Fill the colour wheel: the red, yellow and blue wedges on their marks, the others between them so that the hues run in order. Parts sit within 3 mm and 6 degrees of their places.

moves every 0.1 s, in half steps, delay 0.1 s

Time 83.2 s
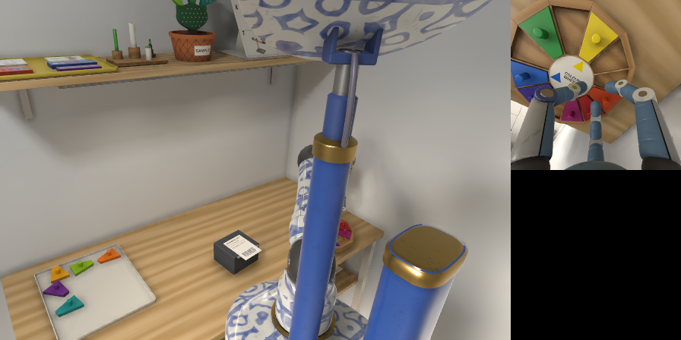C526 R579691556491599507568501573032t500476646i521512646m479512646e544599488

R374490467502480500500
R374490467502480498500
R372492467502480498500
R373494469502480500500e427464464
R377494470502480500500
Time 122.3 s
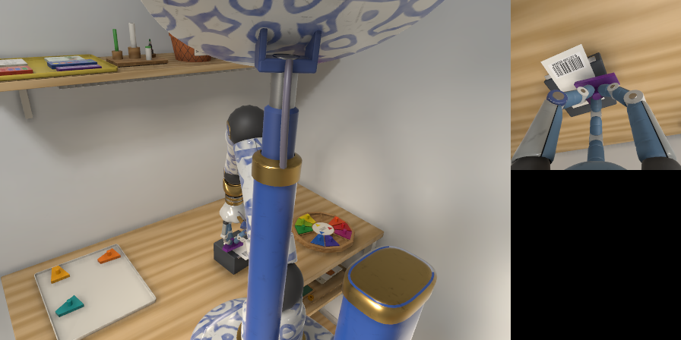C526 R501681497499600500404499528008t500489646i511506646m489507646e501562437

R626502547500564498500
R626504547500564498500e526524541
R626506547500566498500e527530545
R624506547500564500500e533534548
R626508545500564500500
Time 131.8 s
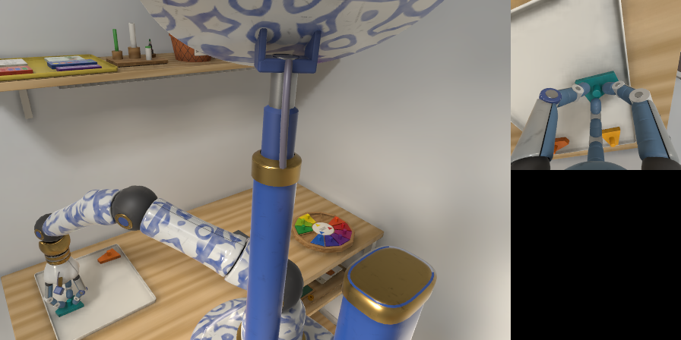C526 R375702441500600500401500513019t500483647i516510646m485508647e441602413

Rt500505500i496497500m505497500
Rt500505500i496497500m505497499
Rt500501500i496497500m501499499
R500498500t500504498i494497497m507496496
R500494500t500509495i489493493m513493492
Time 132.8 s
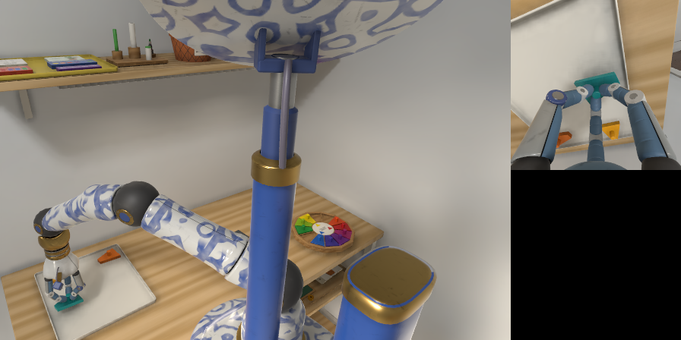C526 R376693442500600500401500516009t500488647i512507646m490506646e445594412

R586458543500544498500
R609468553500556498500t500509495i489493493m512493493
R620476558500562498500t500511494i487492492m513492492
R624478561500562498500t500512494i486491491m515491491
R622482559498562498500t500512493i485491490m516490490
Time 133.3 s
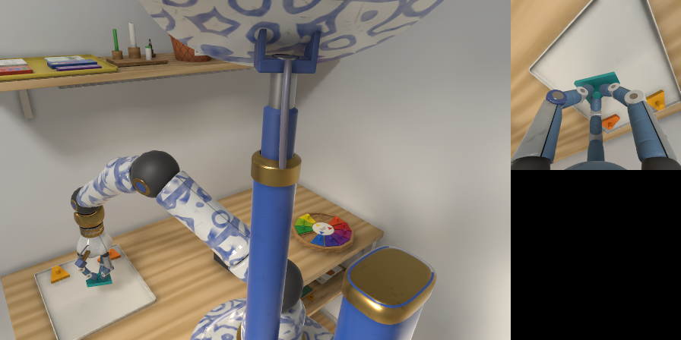C526 R405683457499600500422499563008t500488646i512507646m490505646e458576413

R622484561498562498500
R624486561500564498500
R622488561500564498500
R620490558500562498500e532478513
R624490561500562498500e530484515
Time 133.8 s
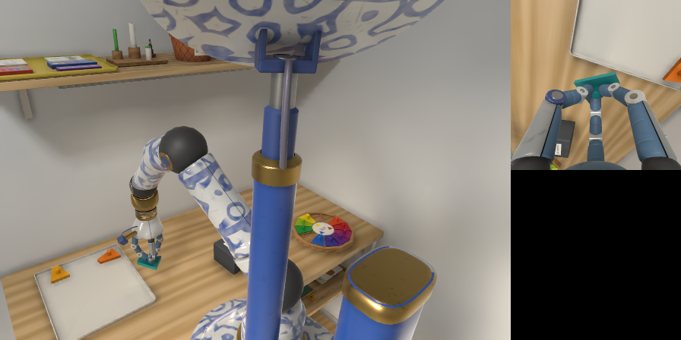C526 R435680471499600500464500593008t500488646i511507646m491505646e470566417

R622492561500564498500
R622496561500564498500
R622496561500562498500
R622498561500562498500
R622500561500562498500
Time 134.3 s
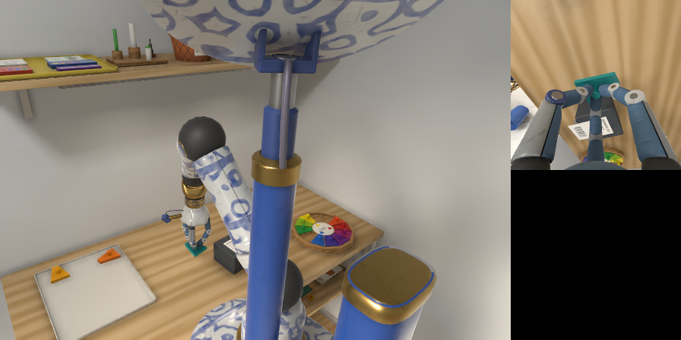C526 R468678487499600500522500598008t500488646i511507646m491505646e478565425

R620502560500562498500
R622504559500562498500
R620506560500562500500e517528558
R620508560500562500500
R620510560500562498500
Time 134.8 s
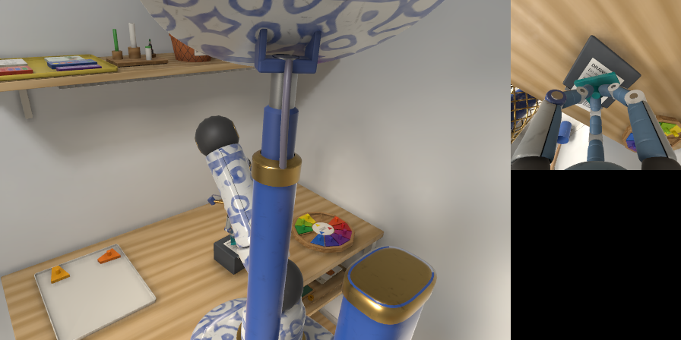C526 R503680504499600499576501565008t500488646i511507646m491505646e484571441

R624512561500564498500
R622514559502562498500
R622516561502562498500i486490491m515491491
R622518561502564498500
R622520561500564498500
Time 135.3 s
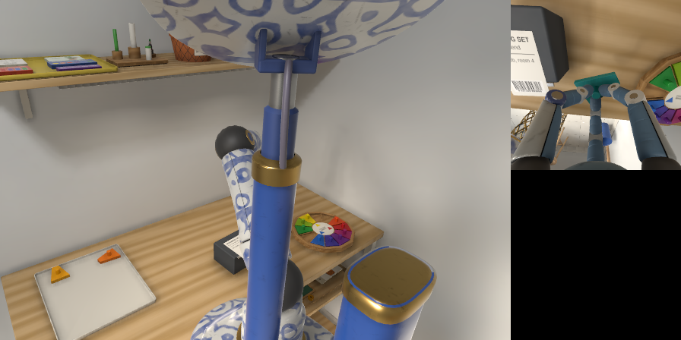C526 R533683519500600499598500518008t500488646i511507646m491505646e496585460

R620522558502560500500
R609522555502554500500
R590524545502546498500e564568541
R560534530502532498500
R530542517502516498500
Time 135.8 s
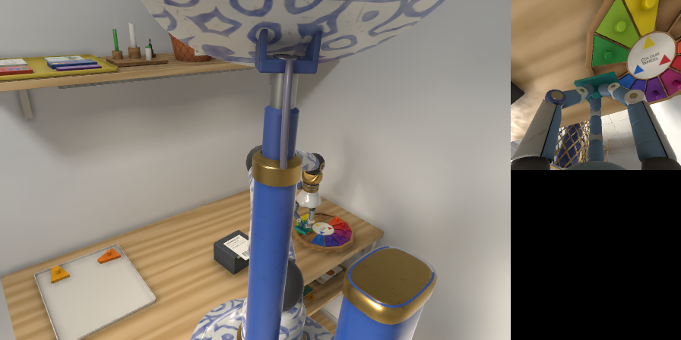C526 R561690532500600499595500469008t500488646i512506646m491505646e514603472

R509536508502506498500
R502524502
R500510500
hold
hold
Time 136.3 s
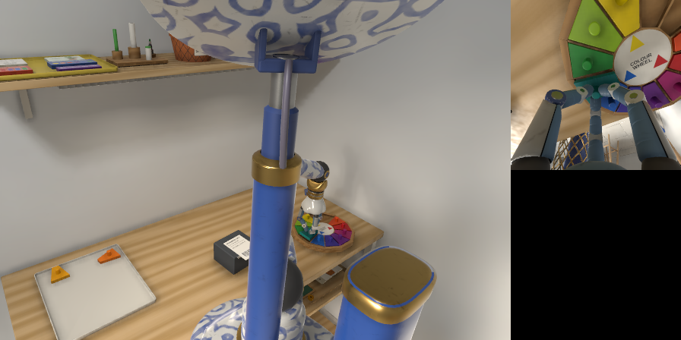C526 R564696533500600500593500464008t500488646i512506646m491505646e516606473

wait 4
R498500500
R498502498500498500500
R498504498500496500500
hold
R500504500
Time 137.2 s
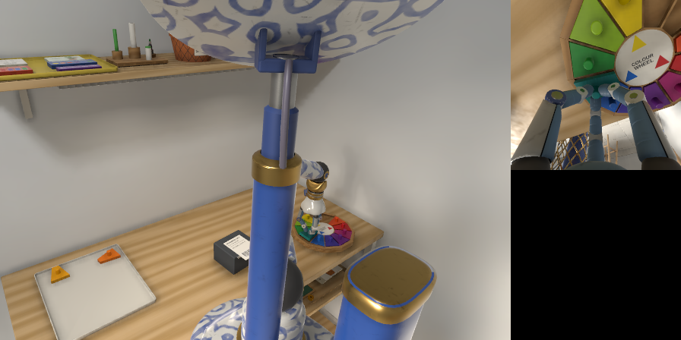C526 R563697533500600500594500466008t500488646i512506646m491505646e515606473

R500508500
R500510500
R500510500
R500508500
hold
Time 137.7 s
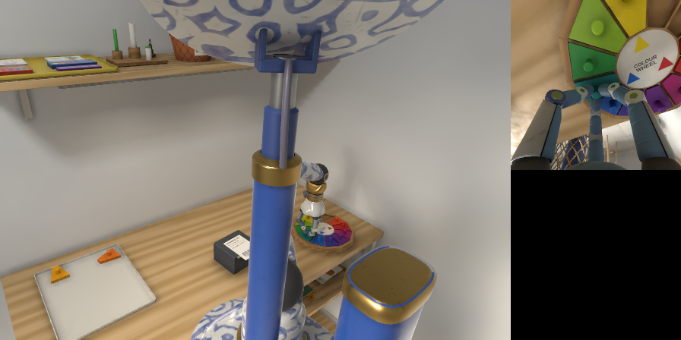C526 R563699533500600500594500466008t500488646i512506646m491505646e515607474

hold
hold
R500500500t500507497i493495496m508495496
R500502500t500501500i499500500m501500500
Rt500499500i501500500m499500500
Rt500498500i501501500m499501500
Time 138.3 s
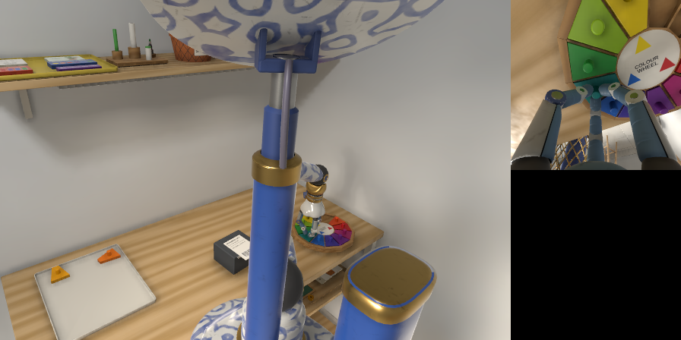C526 R563700533501600500594500466012t500486646i513507646m489506647e515608474

Rt500498499i502501499m498501499
R500500500t500497499m498501499
R500492500t500492500i508504500m490506500
R500482500t500492501i507504501
R496468497
R488460498500498500500t500497500
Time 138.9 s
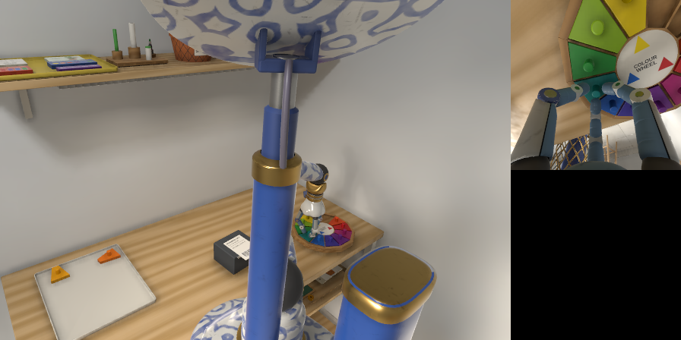C526 R563697533500600500594500466028t500478646i520511646m481511647e515605473

R463464492500492502500
R432472485502486502500t500499500
R400476479502480502500e424456471
R378476476502478500500e415452462
R368478474502476500500e416450454
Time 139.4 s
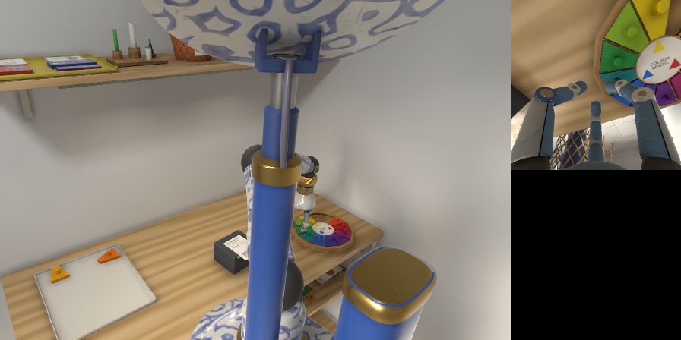C526 R546689530499600502597501477032t500476646i521512646m479512647e500594466

R365480471502474502500e423454449
R367482472502474502500e430462448
R367484472502474502500
R367486472502474500500
R365490472502474500500
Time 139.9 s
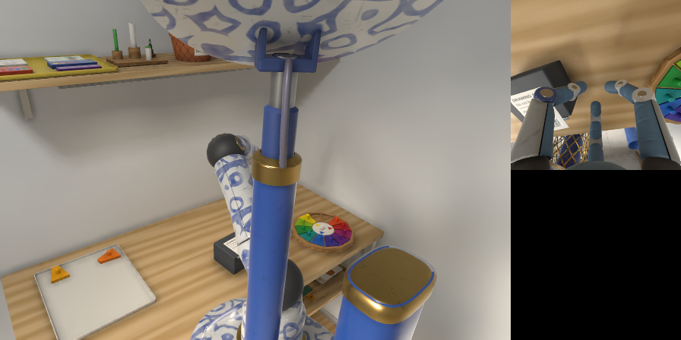C526 R511684523498600504600502501032t500476647i521512646m479512647e481583452

R367492472502474502500
R367494472502474502500
R369496472504474501500e451498453
R367498472504474501500e451504455
R367502472504474501500
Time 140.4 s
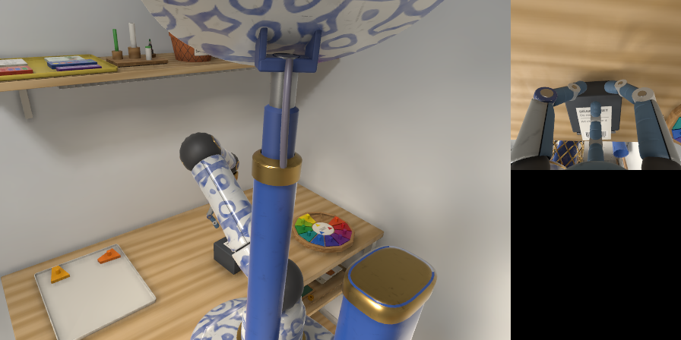C526 R475683515496600507597502525032t500476647i521512646m479512647e468581439

R367504472504474501500
R366506474504474501500
R366508474504474503500
R369510472504474501500
R367512472504474501500
